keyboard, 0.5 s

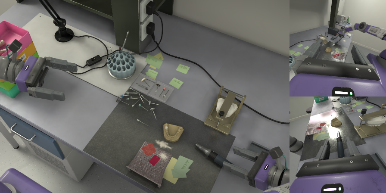R 260 875 380, -72 40 56, 62 0 79, 52. L -221 660 515, 98 8 -19, -19 -4 -98, 94. Camera 950, -1 82 57, 100 1 0

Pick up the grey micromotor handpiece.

R> a8 f40 w9
